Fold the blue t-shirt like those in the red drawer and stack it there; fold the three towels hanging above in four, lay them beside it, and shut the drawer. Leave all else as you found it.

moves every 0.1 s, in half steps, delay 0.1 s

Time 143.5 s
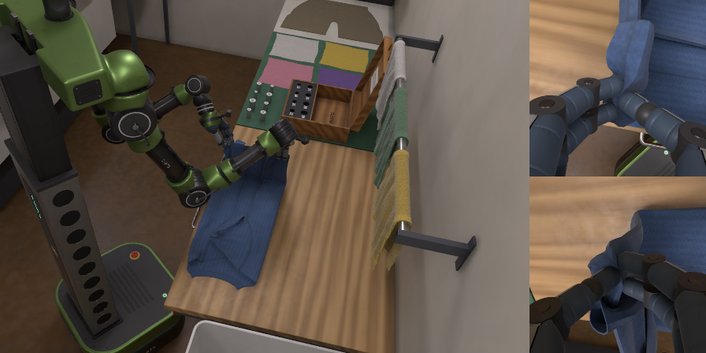C545 R543781561505597524479525405000t500494645i512509647m488510647e465771501 L491781572555584501491508401000t500509644i512496646m488495646e388775575

B467476500
R497496492503500500500 B460471499
B455467499
B451463500
B448461500
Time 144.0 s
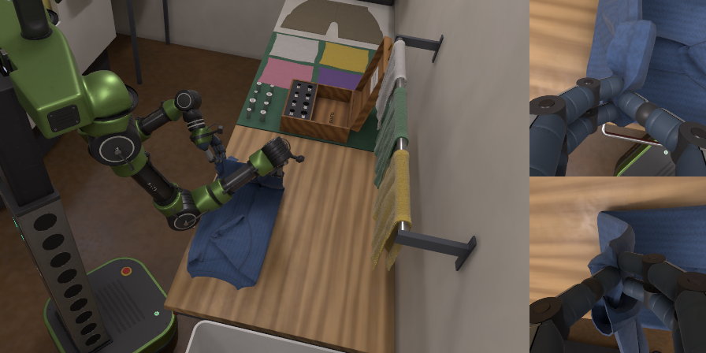C545 R537781535505597525479526406000t500494645i512509647m488510647e460771478 L485781546555584502491508401000t500509644i512496646m488495646e382775552

R500500500 B447461499
B448462499
B450463500
B454466500
B459470500
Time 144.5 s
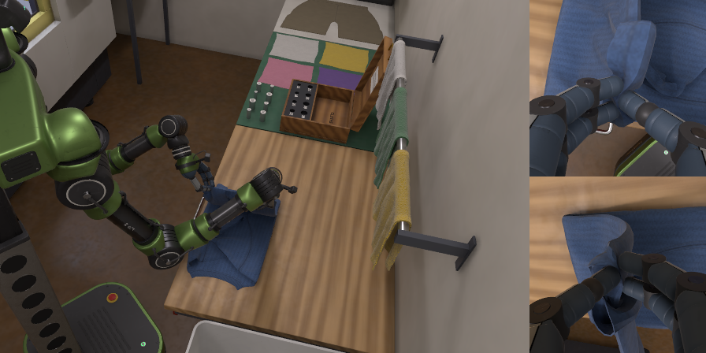C545 R530781503505597526479526406000t500494645i512509647m488510647e452771443 L478781514555584502491508401000t500509644i512496646m488495646e375775518

B465474499
B473480499
B481486500
B490493500
hold
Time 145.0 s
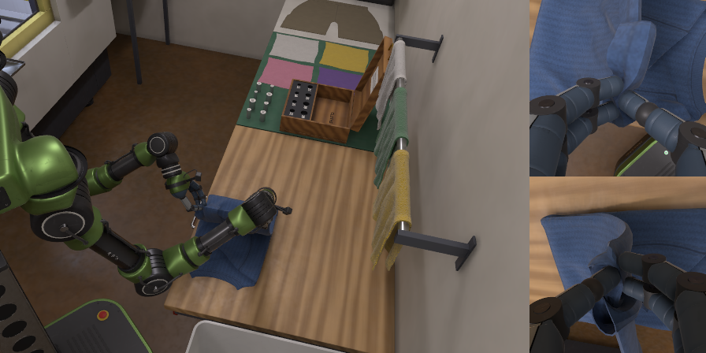C545 R525781481505596526479526406000t500494645i512509647m488510647e447771422 L473781492555584502491508401000t500509644i512496646m488495646e370775497

hold
hold
hold
L495496493
hold
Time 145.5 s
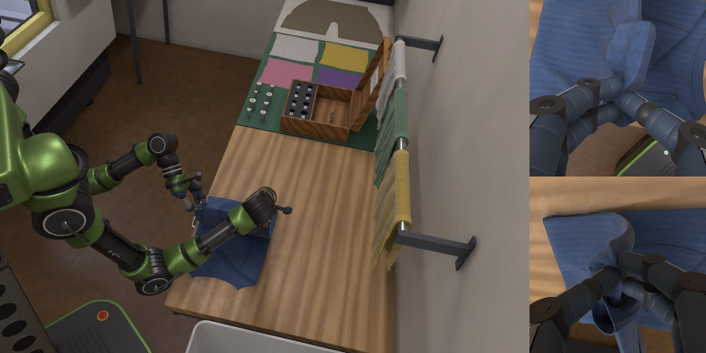C545 R525781482505597525479526406000t500494645i512509647m488510647e447771421 L473781493555584501490508401000t500509644i512496646m488495646e370775496

hold
hold
hold
hold
hold
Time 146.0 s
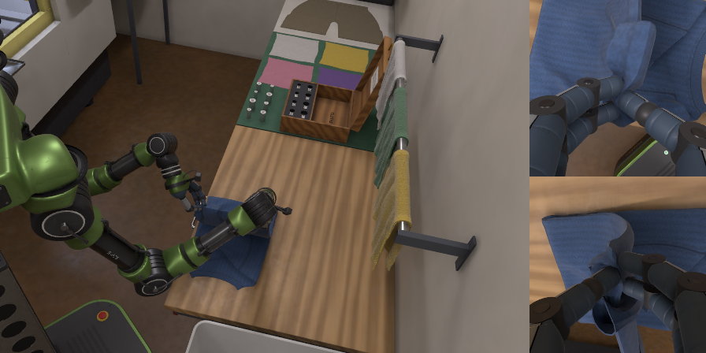C545 R525781481505597525479526406000t500494645i512509647m488510647e447771421 L473781492555584502490508401000t500509644i512496646m488495646e369775496

hold
hold
R495504493 L497504495502500501500
R495510488 L496510486502502504500
R493518478 L494520476503502508500
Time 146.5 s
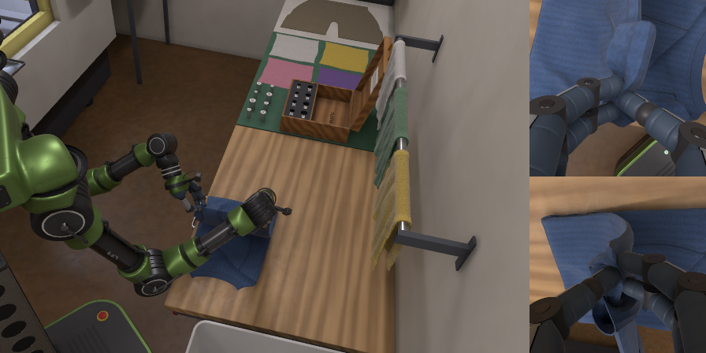C545 R524782481505597525479526406000t500494645i512509647m488510647e447771421 L473781492554584502490508401000t500509644i512496646m488495646e369775496

R491524471501500498500 L492524469505502510500
R489532464 L492532464508502512500
R487536460 L490536460508504515500
R487540460501500498500 L491540458508504515500
R490540460 L493542459508504515500
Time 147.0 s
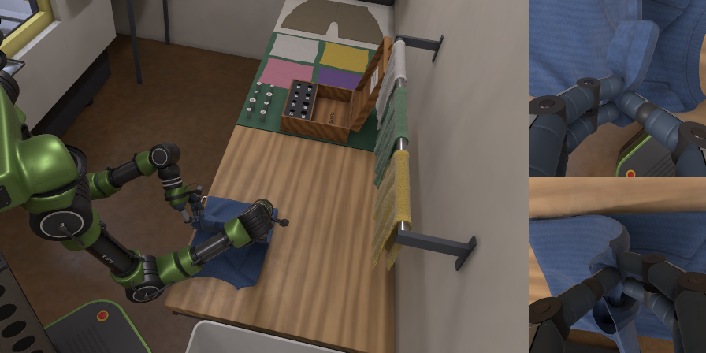C545 R523787475506596526479527406000t500494645i512509647m488510647e442774418 L472787486548588504488512401000t500509644i512496646m488495646e370775494

R488542461503500500500 L494544461508502515500
R487544463503500500500 L493544462508502515500
R489548464504500498500 L493544462510502516500
R487548466 L493546462510502516500
R489548467504500498500 L493548465510500516500
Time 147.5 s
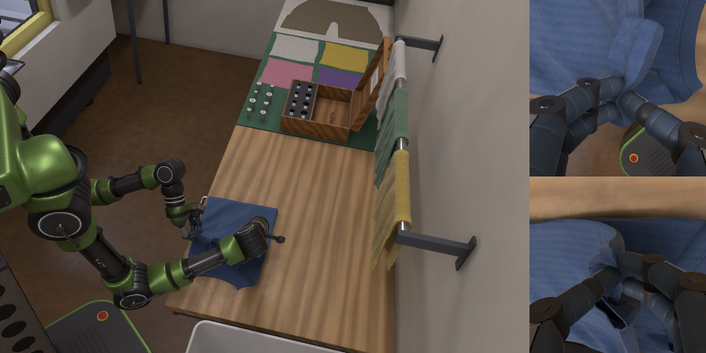C545 R521797466506596528479529407000t500494645i512509647m488510647e435776413 L470797477537592510484517403000t500509644i512496646m488495646e372774490

R489548467 L495548466510500516500
R490550468 L493548468510500516500
R491550471 L495548469510502516500
R491548474 L495548472510502513500
R491544477 L495544475510502513500
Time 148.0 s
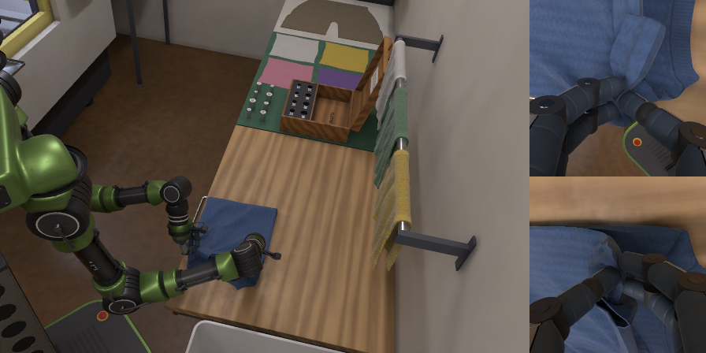C545 R519808460507595530479531407000t500494645i512509647m488510647e429778410 L469808470526595517481522404000t500509644i512496646m488495646e375773487

R493536481 L496536480509502511500
R495528485 L495528485506500508500
R497516492 L495518490
L495508496502500501500
hold
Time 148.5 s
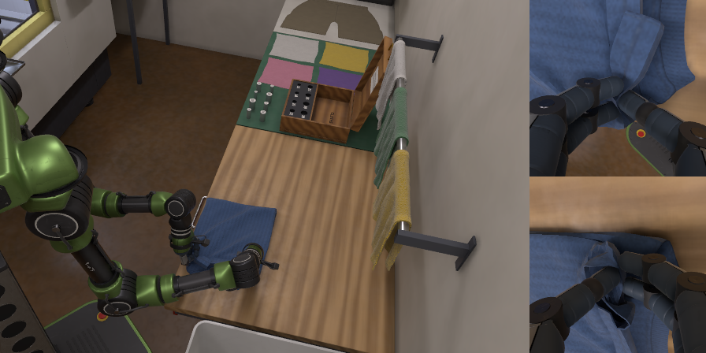C545 R519815456507595530479531407000t500494645i512509647m488510647e427778409 L469815467520596522479526406000t500509644i512496646m488495646e377772485

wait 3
Rt500517490i500486493m500486493 Lt500485492i500511494m500511494
Rt500500497i500500498m500499498 L498500499t500500498i500496499m500497499
Rt500486500i500510500m500510500 Lt500511501i500485501m500485501
Rt500484500i500513500m500512500 Lt500514502i500483501m500484501
R498498499t500484502i500512501m500512501 Lt500514502i500484501m500483501
Rt500493501i500506501m500506501 L497498500t500507500i500493500m500493500
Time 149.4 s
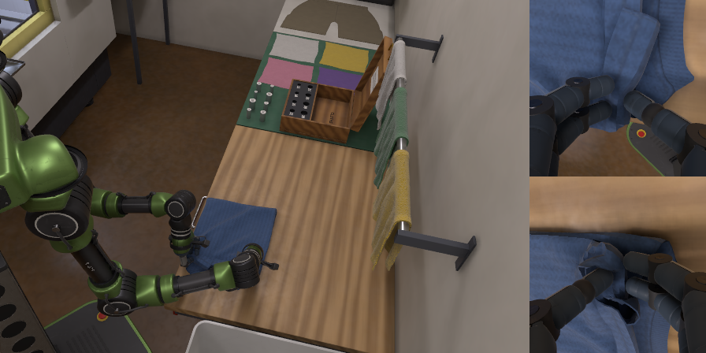C545 R519815456507595530479530407015t500484645i512516646m488516646e426778409 L469815467520596522479526406014t500517645i512485646m488485646e377771485

Ri500502500m500502500 Lt500502500m500498500
Rt500501500 Lt500499500
R496498499 Li500501500
hold
R497496497 L497498497
R497496497
L495498496
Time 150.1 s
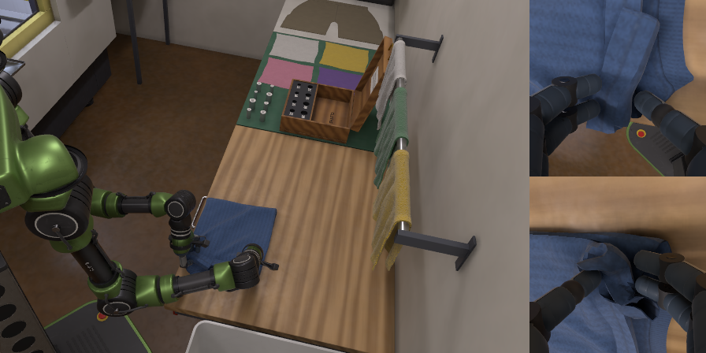C545 R519815456507595530479530407027t500478645i512522646m488522647e426778409 L469815467520596522479526406027t500522645i512479646m488479646e377771484

R497498497 L497498497
R497498497 L497498497
hold
hold
hold
R493492486t500493500i500506500m500506500 L493490486500502500500t500508500i500492500m500492500
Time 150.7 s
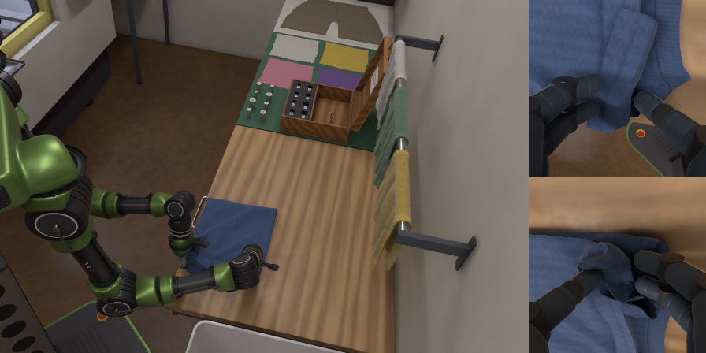C545 R518815455507595530479530407027t500478645i512522646m488522647e426778409 L469815466520596522479526406027t500522646i512479646m488478646e377772484

R491484477 L491482477500506497500t500516500i500484500m500484500
R491472474 L488470474502514491500i500484500
R493462481499500502500t500498500 L485462484505522485500t500510500
R497456495496500502500 L479456506508528478500i500495500
R499454507493500502500 L472454526511532475500
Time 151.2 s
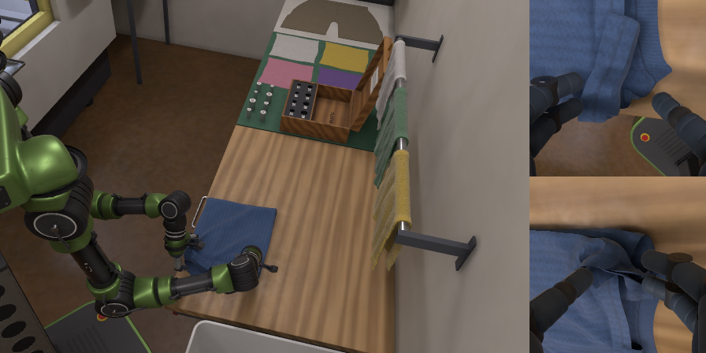C545 R517811452507595530479530407039t500471646i512527646m488527647e425779408 L468811462525595521474528408056t500537646i512464647m488464646e375772483

R501456517492500501500 L465458544512534474500
R503460524492500501500 L462466554512536474500
R504468529493500502500 L459480563518536476500
R504474535493500502500 L458492567521536479500
R508480543493500502500 L456502576525534480500
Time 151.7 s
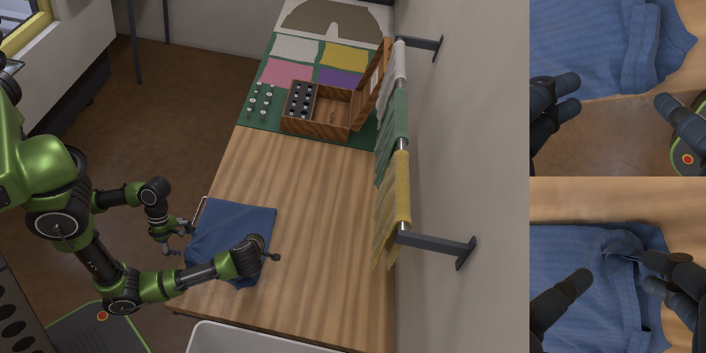C545 R518803455506597525479525406039t500471646i512527646m488527647e430778410 L462803471547586520459541419059t500538646i512462647m488463646e363777487

R510484550493500502500 L455508583526532482500
R509486557493500502500 L455512590527530484500
R510486562493500502500 L458514593526530485500
R511490564494500500500 L459516594524530484500
R512490566494500500500 L461518595524530484500
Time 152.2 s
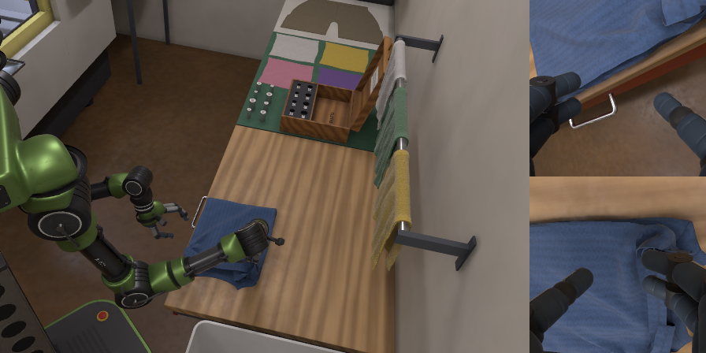C545 R521800466504598519478519404039t500471646i512527646m488527647e436776414 L453805490564574521447562442059t500539646i512462647m488463646e346780490

R512492566493500499500 L462520594526530482500
R512492566493500499500 L465522594527530481500
R511496564493500502500 L469530592525530480500
R510498562493500502500 L473538590524528478500
R512498560493500502500 L476550587522526477500
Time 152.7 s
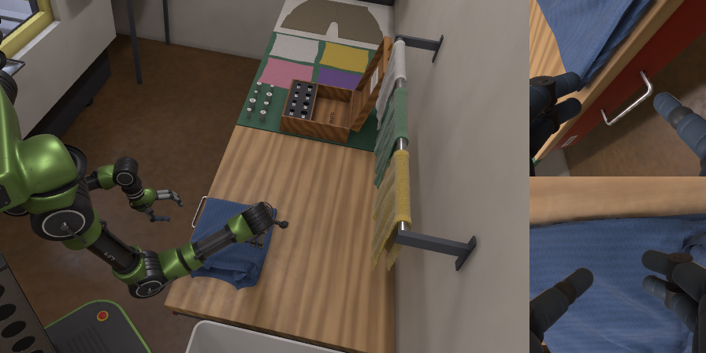C545 R524799480503599514478514403039t500471646i512527646m488527647e443773421 L447809510577561517447577465059t500539646i512462647m488463646e331779489

R512500557494500500500 L478558581521524476500
R509502555494500500500 L480568575518524476500
R508502552494500500500 L483572572516524475500
R510502553494500500500 L490576570516524475500
R510502553493500502500 L496578570517522477500
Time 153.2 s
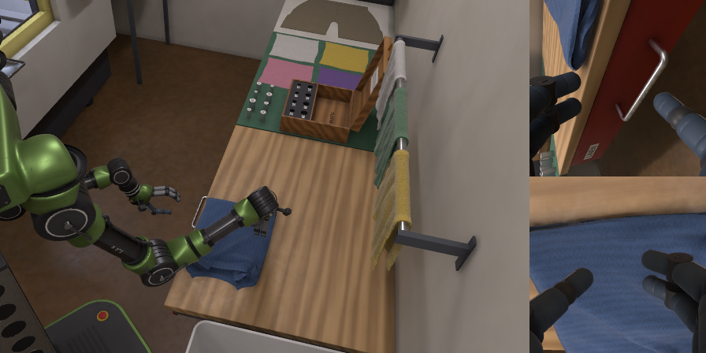C545 R526799491502600509478509403039t500471646i512527646m488527647e449769428 L443822526589545509457589485059t500539646i512462647m488463646e325778484

R512502557493500502500 L505578568515522479500
R512504557492500501500 L512576566513520479500
R510504556492500501500 L522570558508518481500
R510504550 L527564549507516482500
R508502543494500500500 L528552538505512485500
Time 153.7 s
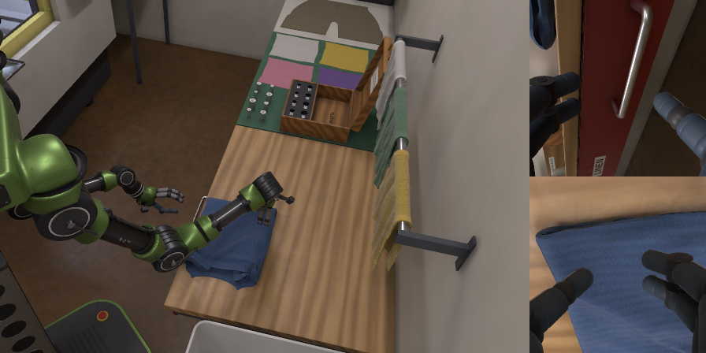C545 R529801503500600503478503402039t500471646i512527646m488527647e454764436 L446838540595530498470595499059t500539646i512462647m488463646e334780486

R504502532 L525540526503510490500
R502500520 L515524516
hold
R499498502
hold
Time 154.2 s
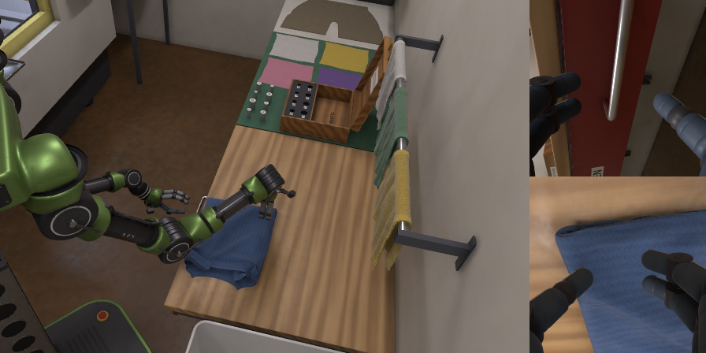C545 R530801509500600501478501402039t500471646i512527646m488527647e457760440 L450845544597524493476597502059t500539646i512462647m488463646e342780494

hold
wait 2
R500498497 L501500498
R500498497
hold
hold
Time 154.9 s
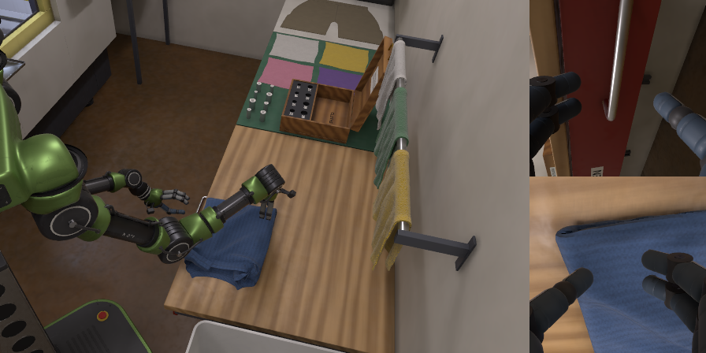C545 R530801509500600501478501402039t500471646i512527646m488527647e457760441 L450845544597524493476597502059t500539646i512462647m488463646e343780494

L512500495
L526504491498502499500
L543508487498504499500
L554512483500504497500
L561514481500504497500
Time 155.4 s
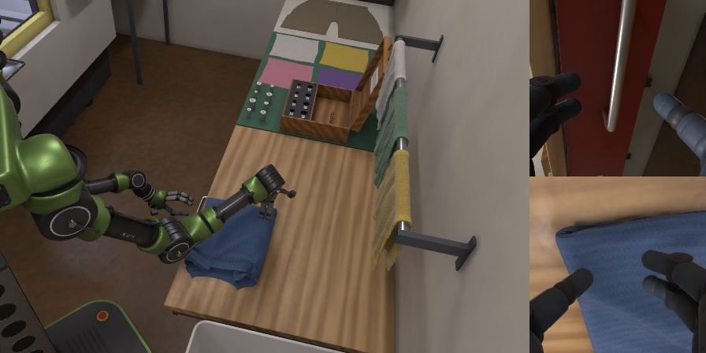C545 R530801509500600501478501402039t500471646i512527646m488527647e457760441 L455846543597524491476597502059t500539646i512462647m488463646e345779496

L564512481500504497500
L557510483
L544508485500504500500
L526506491
hold
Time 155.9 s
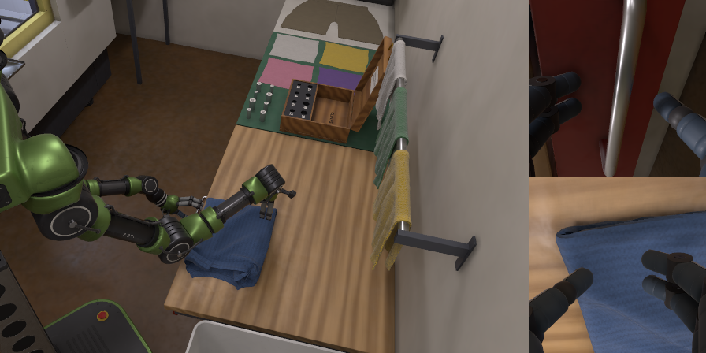C545 R530801509500600501478501402039t500471646i512527646m488527647e457760440 L467849539597522489478597502059t500539646i512462647m488463646e354778501

hold
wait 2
Lt500495500i500505500m500505500
hold
Lt500495500i500505500
Lt500495500i500505500m500505500
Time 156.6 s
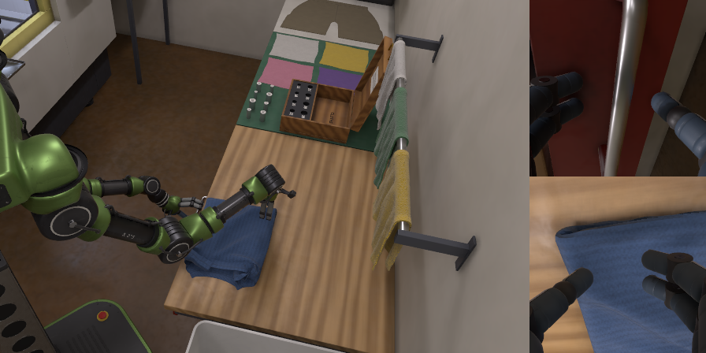C545 R530801509500600501478501402039t500471646i512527646m488527647e457760440 L468849539597523488478597503053t500536646i512465647m488466646e355778502

Lt500495500i500505500m500505500
Lt500495500i500505500m500505500
Lt500494500i500505500m500505500
Lt500494500i500505500m500505500
Lt500494500i500505500m500505500
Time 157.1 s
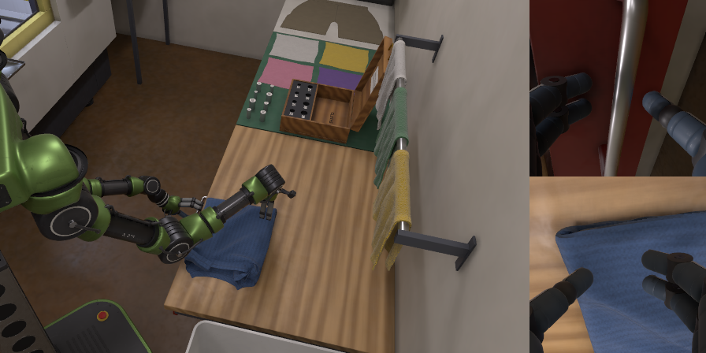C545 R530801509500600501478501402039t500471646i512527646m488527647e457760440 L468849539597523488478597503040t500529646i512472647m488472646e355778502

Lt500494500i500505500m500505500
Lt500494500i500505500m500505500
Lt500494500i500505500m500505500
Lt500494500i500505500m500504500
Lt500494500i500505500m500504500
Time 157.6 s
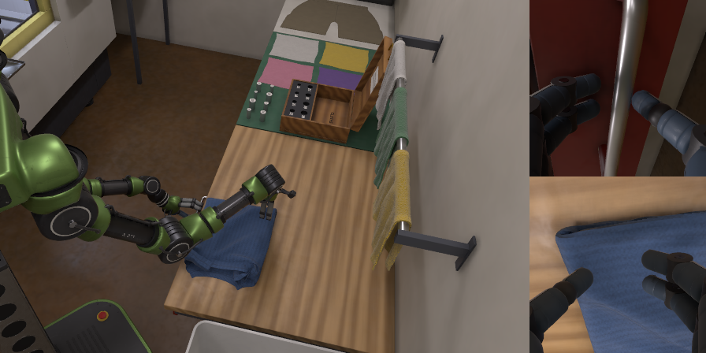C545 R530801509500600501478501402039t500471646i512527646m488527647e457760440 L468849539597523488478597503024t500520646i512479647m488479646e355778502

Lt500494500i500505500m500504500
Lt500494500i500505500m500504500
Lt500494500i500505500m500505500
Lt500494500i500505500m500505500
Lt500494500i500505500m500505500
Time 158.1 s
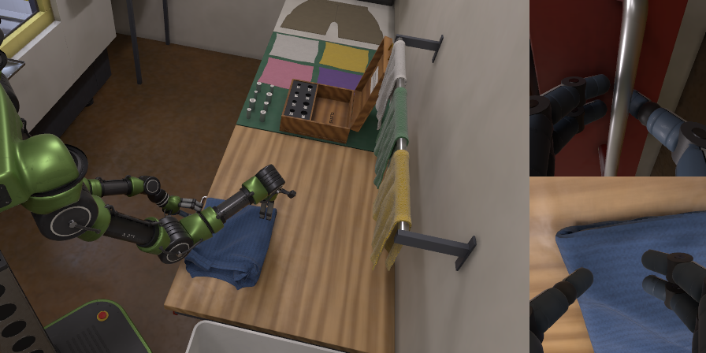C545 R530801509500600501478501402039t500471646i512527646m488527647e457760440 L468849539597523488478597503009t500511646i512486647m488485646e355778502

Li500505500m500505500
Li500506500m500505500
Li500506500m500505500
Lm500505500
Lt500498499i500502499m500502500
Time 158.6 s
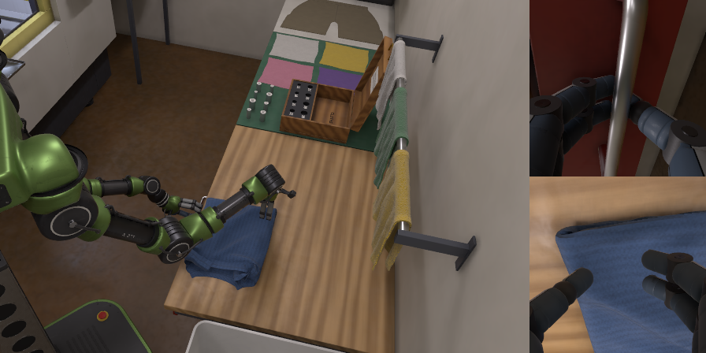C545 R530801509500600501478501402039t500471646i512527646m488527647e457760440 L468849539597523488478597503000t500505646i512493647m488492647e355778502

Lt500493496i500505497m500504498
Lt500490495i500508496m500507497
Lt500484491i500513494m500512494
Lt500485492i500511495m500509495
Lt500492497i500505498m500503498
R498498499 Lt500497500i500501500m500499500
Lt500498500i500499500m500499501
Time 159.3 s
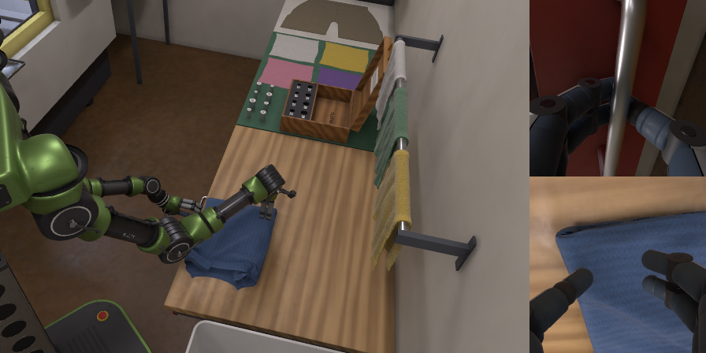C545 R530801509500600501478501402039t500471646i512527646m488527647e457760440 L468849539597523488478597502000t500502644i512497646m488496645e355778502

Li500501499
Li500501499
Lm500501499
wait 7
L489498501
L478498505
L462498507
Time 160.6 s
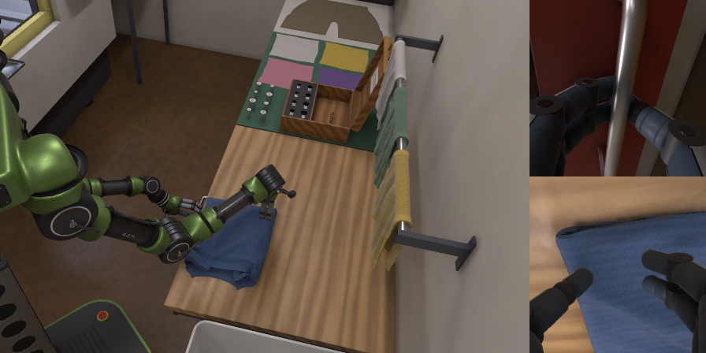C545 R531801509500600501478501402039t500471646i512527646m488527647e457760440 L468849539597523488478597503000t500503645i512495646m488494646e355778502

L448496511t500488494i500508497m500508497
L434496512t500478487i500516493m500515493
L422496515t500473483i500520490m500520490
L418496516
L418496516
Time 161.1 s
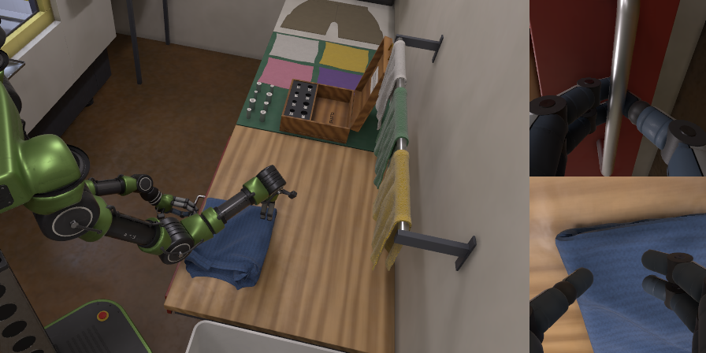C545 R531801508500600501478501402039t500471646i512527646m488527647e457760440 L459849541597523488477597503000t500504646i512497646m488495646e349779499

L419496518
L419496518
L422494517
L421494519
L421494519
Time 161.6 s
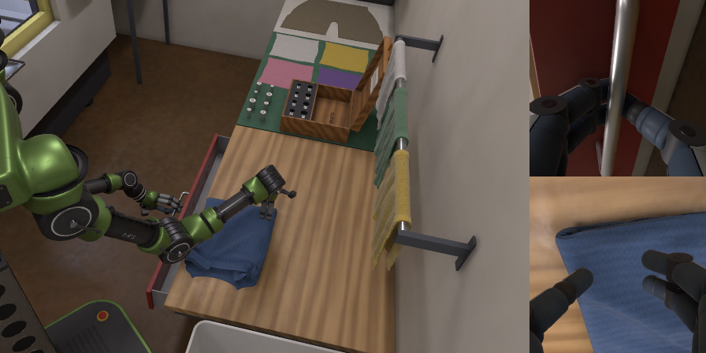C545 R531801508500600501478501402039t500471646i512527646m488527647e457760440 L444849544597523488477597503000t500503645i512497646m488495646e342780494

L421494519
L421494519
L422494520
L422494520
L422494520
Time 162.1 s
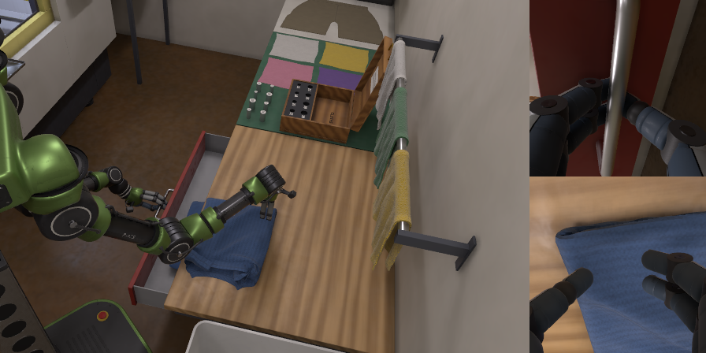C545 R531801508500600501478501402039t500471646i512527646m488527647e457760440 L429849547597523488477597503000t500503645i512497646m488496646e338780488

L421494522
L421494522
L421494522t500476485
L421494522
L422494523
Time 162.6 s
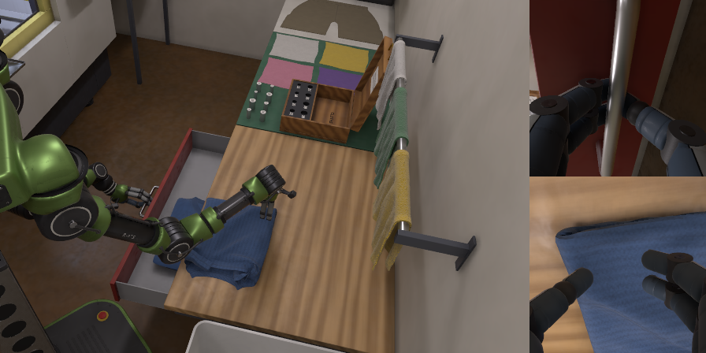C545 R531801508500600501478501402039t500471646i512527646m488527647e457760440 L414849550597523488477597502000t500502645i512498646m488496646e337780485

L422494523
L422494523501498498500
L422494523
L426494521
L432494521
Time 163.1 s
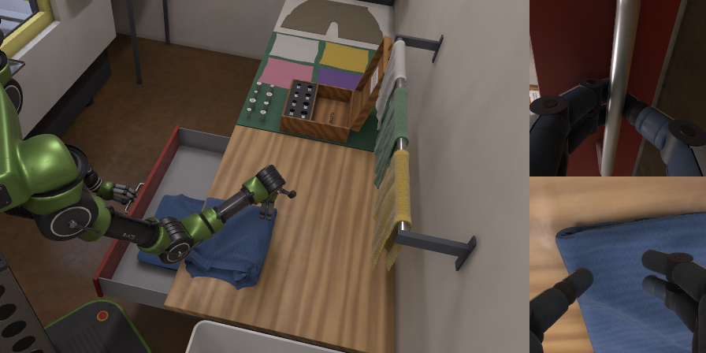C545 R531801509500600501478501402039t500471646i512527646m488527647e457760441 L399849554597522488478597502000t500502645i512498646m488496645e338780484

L442494519
L452494517
L467494514
hold
hold
